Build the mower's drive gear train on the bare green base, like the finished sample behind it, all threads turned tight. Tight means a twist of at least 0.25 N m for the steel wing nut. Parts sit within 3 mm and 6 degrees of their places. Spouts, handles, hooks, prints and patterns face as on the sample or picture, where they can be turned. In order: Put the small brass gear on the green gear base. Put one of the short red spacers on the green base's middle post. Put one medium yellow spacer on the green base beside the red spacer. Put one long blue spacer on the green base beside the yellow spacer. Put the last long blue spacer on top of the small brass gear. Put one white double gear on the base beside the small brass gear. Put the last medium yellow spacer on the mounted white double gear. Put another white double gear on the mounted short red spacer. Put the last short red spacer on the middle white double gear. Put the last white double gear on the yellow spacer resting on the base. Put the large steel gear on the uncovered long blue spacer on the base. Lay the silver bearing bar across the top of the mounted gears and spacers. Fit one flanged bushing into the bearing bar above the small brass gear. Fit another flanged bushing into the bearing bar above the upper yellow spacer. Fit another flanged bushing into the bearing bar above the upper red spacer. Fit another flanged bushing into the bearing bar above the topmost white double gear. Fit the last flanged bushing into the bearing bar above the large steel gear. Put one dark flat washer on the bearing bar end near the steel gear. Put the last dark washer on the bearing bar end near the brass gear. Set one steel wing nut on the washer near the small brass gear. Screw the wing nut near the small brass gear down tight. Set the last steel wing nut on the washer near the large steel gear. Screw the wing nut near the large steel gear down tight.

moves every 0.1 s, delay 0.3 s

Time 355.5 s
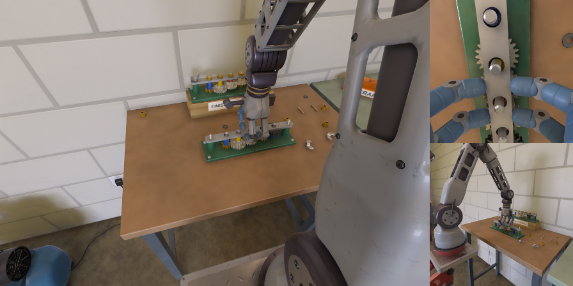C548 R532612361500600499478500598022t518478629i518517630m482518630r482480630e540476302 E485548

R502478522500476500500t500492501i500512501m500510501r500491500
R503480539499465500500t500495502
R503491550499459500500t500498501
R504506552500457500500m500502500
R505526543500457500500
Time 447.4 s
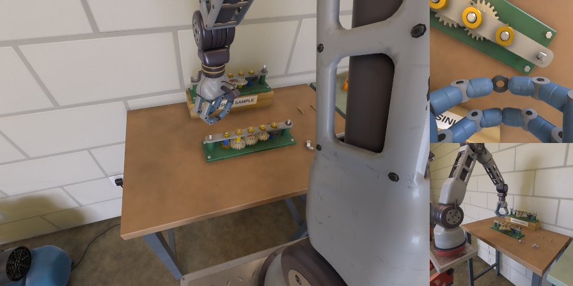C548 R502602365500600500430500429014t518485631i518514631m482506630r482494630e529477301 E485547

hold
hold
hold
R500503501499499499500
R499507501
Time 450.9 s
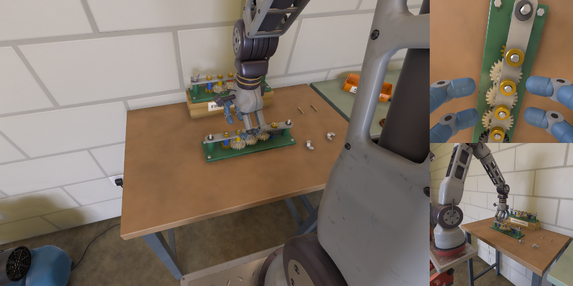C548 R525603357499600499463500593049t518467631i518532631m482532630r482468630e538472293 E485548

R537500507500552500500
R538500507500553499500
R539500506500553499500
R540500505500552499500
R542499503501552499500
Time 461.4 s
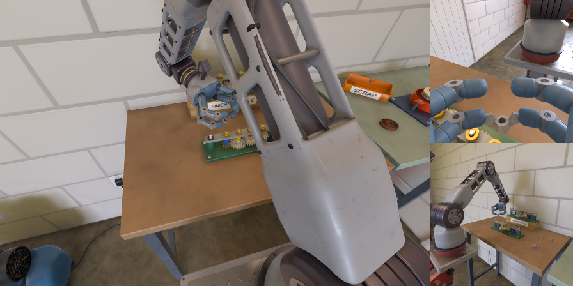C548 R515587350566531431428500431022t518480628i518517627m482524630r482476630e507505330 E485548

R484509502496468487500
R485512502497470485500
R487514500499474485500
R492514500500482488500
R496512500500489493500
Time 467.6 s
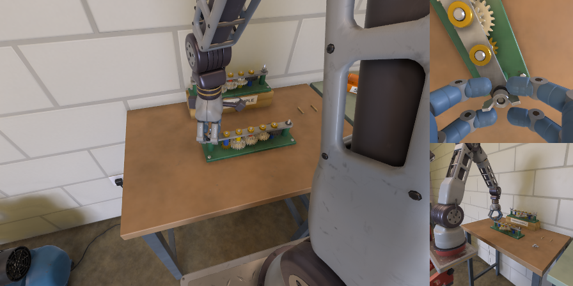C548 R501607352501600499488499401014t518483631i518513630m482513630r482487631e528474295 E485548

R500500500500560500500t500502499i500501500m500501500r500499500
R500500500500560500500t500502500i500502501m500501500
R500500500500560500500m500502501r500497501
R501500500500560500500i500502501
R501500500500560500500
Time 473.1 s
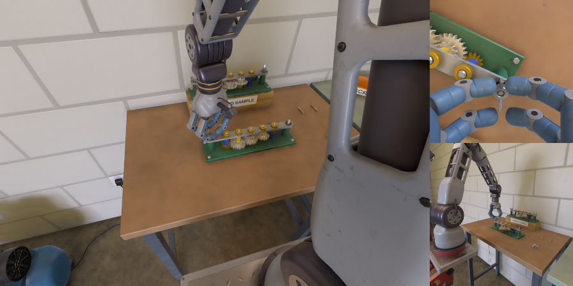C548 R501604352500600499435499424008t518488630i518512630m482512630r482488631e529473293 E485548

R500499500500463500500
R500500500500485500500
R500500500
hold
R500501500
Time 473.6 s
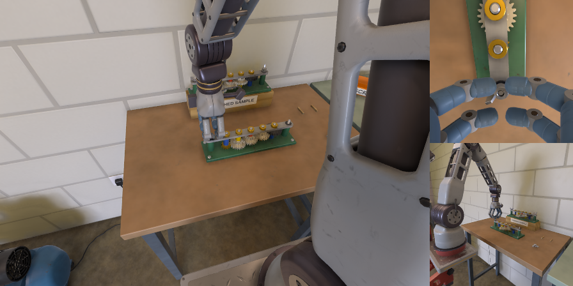C548 R501603352501600499526499403008t518488630i518512630m482512630r482488631e529473293 E485548

R500508500500503500500
R500515500500508500500
R500512500500527500500
R500504500500547500500
R500500500500557500500
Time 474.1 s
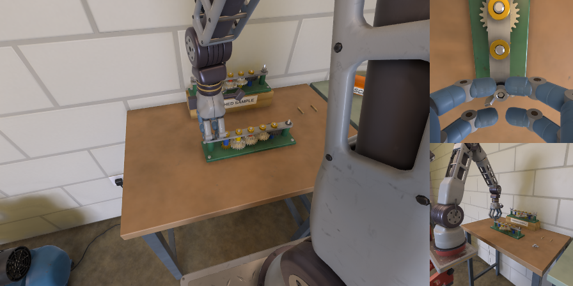C548 R501606352501600499526499403008t518488630i518512630m482512630r482488631e529474293 E485548

R500500500500559500500
R500500500500560500500
R500500500500560500500
R500500500500559500500i500501501
R500500500500559500500
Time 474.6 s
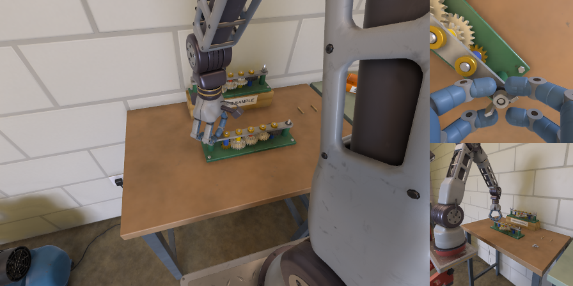C548 R501608352500600499443499418007t518488630i518511630m482512630r482488630e528475296 E485548

R500500500500559500500
R500500500500560500500
R500500500500560500500
R500500500500559500500
R500500499500559500500
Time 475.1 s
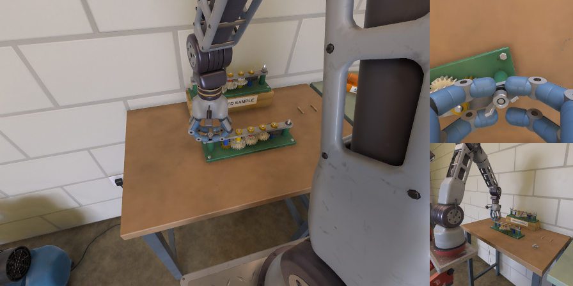C548 R501608352500600499400500509008t518488630i518512631m482512630r482488630e528474295 E485548

R500500499500560500500
R500500500500560500500
R500500500500559500500
R500500500500559500500
R500500500500560500500
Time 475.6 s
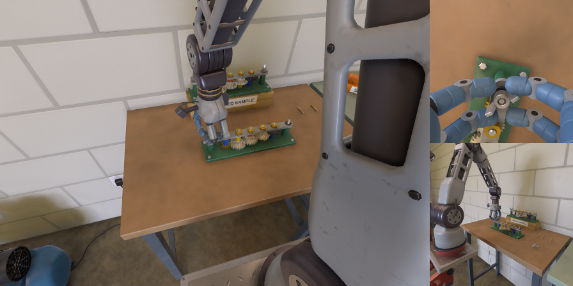C548 R501608352500600499459500591008t518488630i518512631m482512630r482489630e528474295 E485548

R500500500500560500500
R500500500500559500500i500500499
R500500500500559500500
R500500500500560500500
R500500500500560500500i500499500r500499501
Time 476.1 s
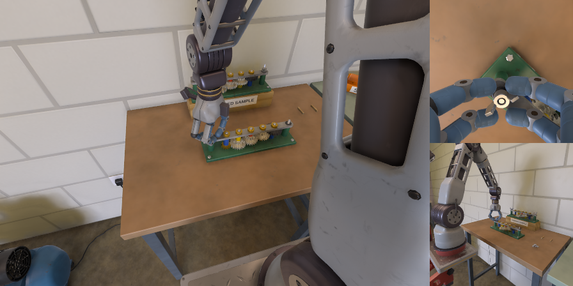C548 R501608352500600500560500580008t518488630i518512631m482512630r482489630e528474295 E485548

R500500500500559500500
R501500502500559500500
R503499503500560500500
R504499504500560500500
R505499503500556499500
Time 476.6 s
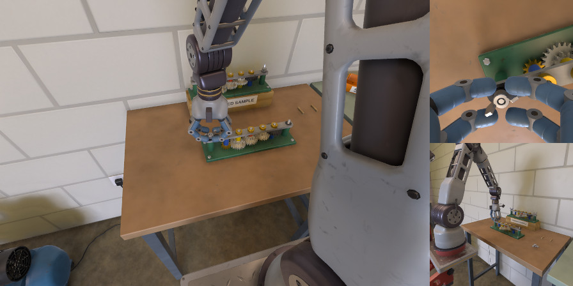C548 R501608352500600499599500488008t518488630i518511631m482512630r482488631e528475295 E485548

R504500502500536499500r500502499
Ri500501500
Rr500503498
R501500500
R500498500500498500500r500503498
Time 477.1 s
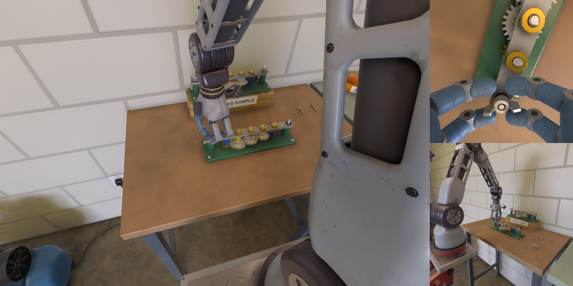C548 R503608353501600499557499418007t518488630i518511630m482512630r482486632e529475296 E485548

R497492497500488500500r500503498
R494486496500475500500
R495489496500458500500r500501500
R498496499500446501500r500499501
R499500500500440501500
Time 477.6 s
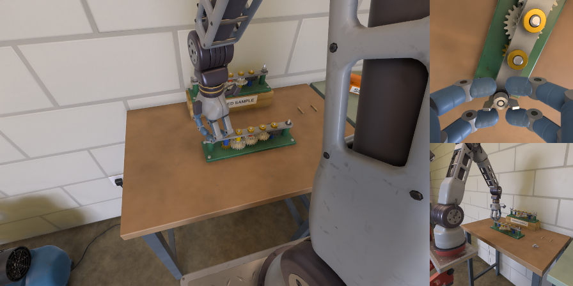C548 R502606353501600499564499423008t518488630i518512631m482512630r482489630e529474295 E485547

R500500500500438500500
R500500500500438500500
R500500500500438500500
R500500500500438500500
R500500500500437500500
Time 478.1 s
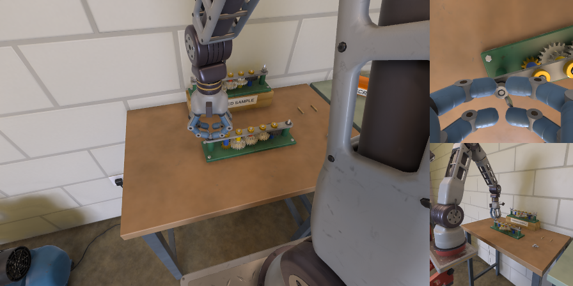C548 R501604352501600500599499512008t518488630i518512631m482512630r482489630e529473292 E485548

R500500500500438500500
R500500500500438500500
R500500500500438500500
R500500500500438500500
R500500500500438500500
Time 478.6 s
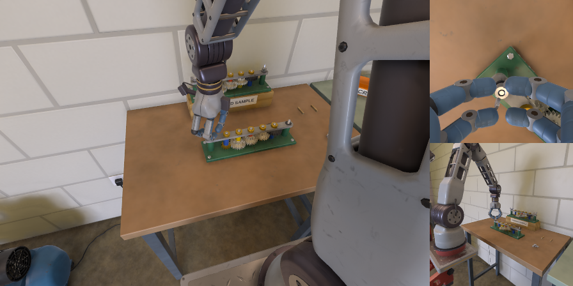C548 R501604352500600500534500594008t518488630i518512631m482512630r482489630e530473292 E485548

R500500500500438500500
R500500500500438500500
R500500500500437500500
R500500500500437500500
R500500500500438499500
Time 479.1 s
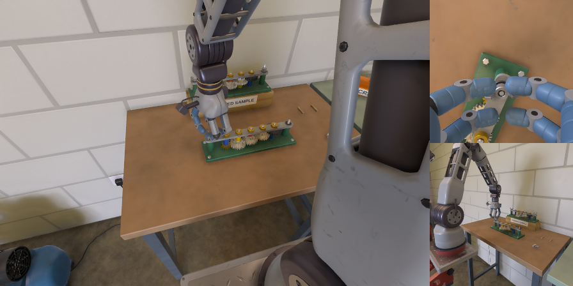C548 R501604352500600500431500573008t518488630i518512631m482512630r482489630e530473292 E485548

R500500500500438499500
R500500500500438500500
R500500500500438500500
R500500500500438500500
R500500500500438500500
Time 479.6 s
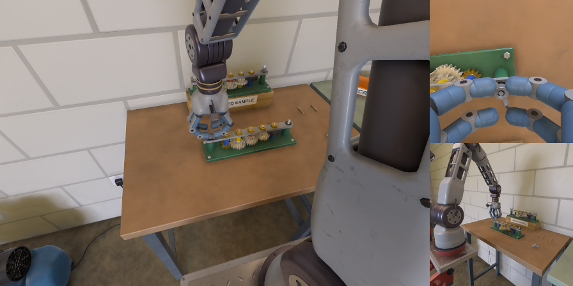C548 R501604352500600499405500470008t518488630i518512631m482512630r482489630e530473293 E485548

R500500500500438500500
R500500500500438500500
R500500500500442500500
R500500500500462500500
hold
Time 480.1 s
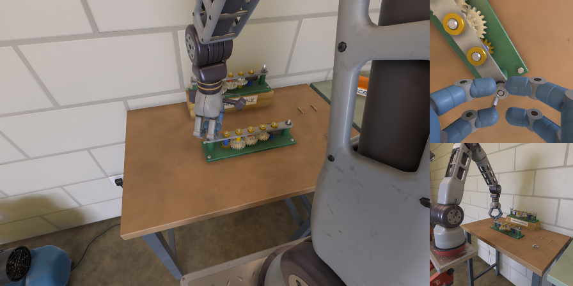C548 R501604352500600499473499404008t518488630i518512631m482512630r482489630e530473293 E485548

hold
R500500500500500500500
hold
R500501500
R500508500500503500500
R500515500500508500500
R500512500500527500500
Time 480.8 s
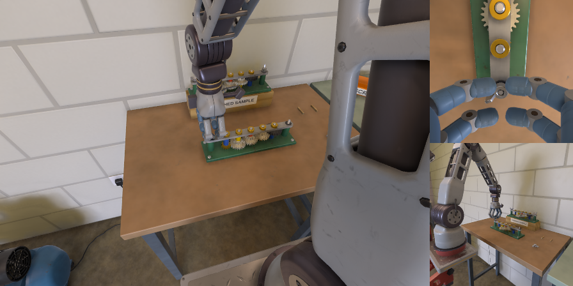C548 R501604352500600499528499404008t518488630i518512631m482512630r482489630e529473293 E485548

R500504500500546500500
R500500500500557500500
R500500500500559500500
R500500500500560500500
R500500500500560500500
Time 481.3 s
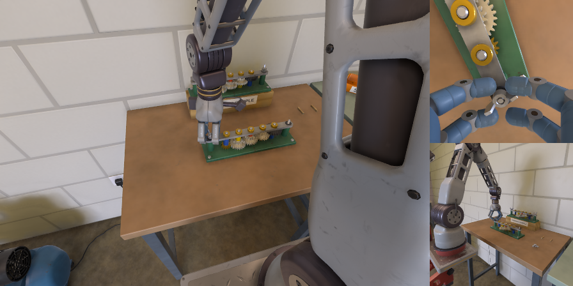C548 R501608352500600499483499402008t518488630i518512630m482512630r482489630e528474295 E485548

R500500500500560500500
R500500500500559500500r500499500
R500500500500559500500
R500500500500559500500i500500501
R500500500500560500500
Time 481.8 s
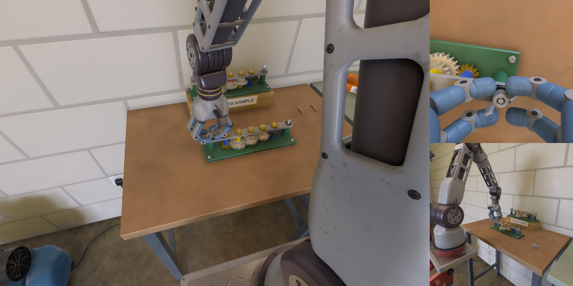C548 R501608352500600499405500468008t518488630i518512630m482512630r482489630e528474295 E485548

R500500500500560500500
R501500499500560500500i500499500
R501500499500559500500r500499501
R500500500500559500500
R500501500500559500500
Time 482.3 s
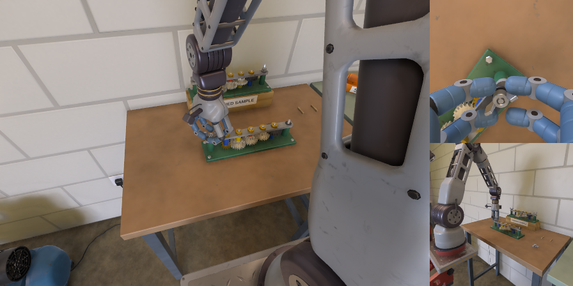C548 R501608352500600499425501567008t518488630i518512631m482512630r482489630e528474295 E485548

R500500500500560500500
R500500500500560500500
R500500500500560500500
R500500500501559500500
R500500500501559500500i500500499
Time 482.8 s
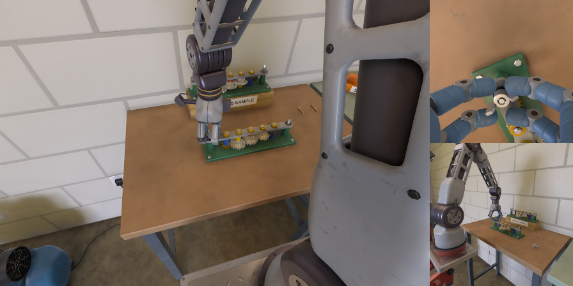C548 R501608352500600499511501599008t518488630i518511631m482512630r482488631e528474295 E485548

R500500499500559500500
R500500500500560500500
R500500500500560500500r500500499
R501500502500559500500
R503499503500559500500
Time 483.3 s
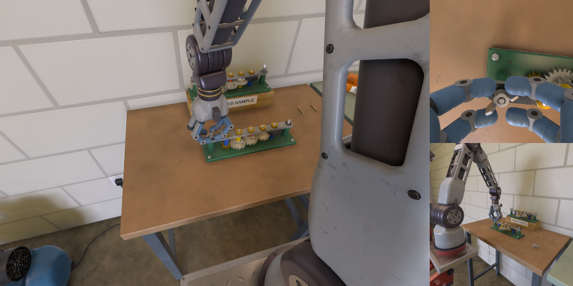C548 R501608352500600500592500539008t518488630i518511631m482512630r482488631e528474295 E485548

R504499504501560500500
R506499503501556500500
R505499502500536500500r500503499
hold
Rr500503499
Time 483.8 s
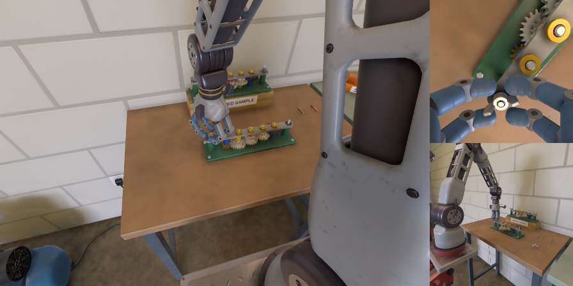C548 R502608353501600499579499439007t518488630i518511630m482512630r482486631e528475296 E485548

R500500500500500500500r500503499
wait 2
R497493497500488500500
R493487495500474500500
R494488496500458500500r500501500
R498496499500446500500r500499500
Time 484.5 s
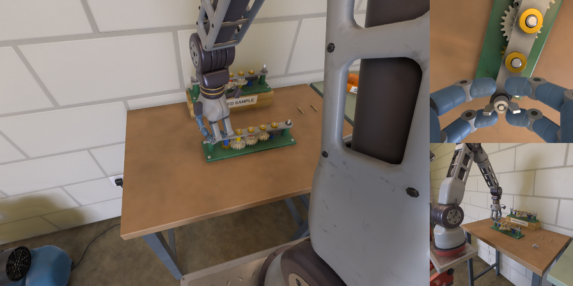C548 R503608353501600499556499417007t518488630i518511630m482512630r482488631e529475296 E485548

R500500500500439500500
R500500500500438500500
R500500500500438500500
R500500500500438500500
R500500500500438500500
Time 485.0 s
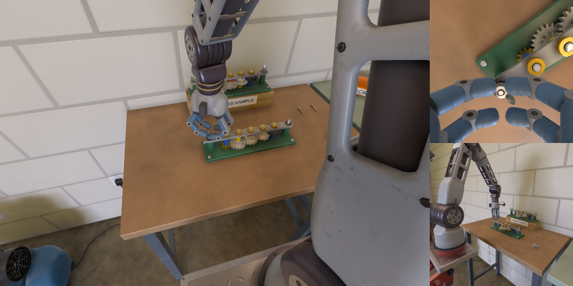C548 R501604352501600500595499468007t518488630i518511630m482512630r482489630e529473293 E485548

R500500500500438500500
R500500500499438500500
R500500500499438500500
R500500500500438500500
R500500500500438500500
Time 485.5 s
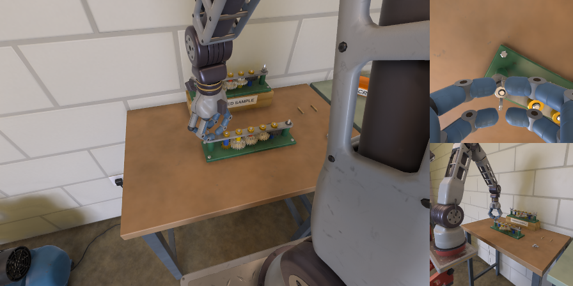C548 R501604352500600500563500578007t518488630i518511630m482512630r482489630e530473292 E485548

R500500500500438500500
R500500501500437500500
R500500500500437500500
R500500500500438500500
R500500500500438500500
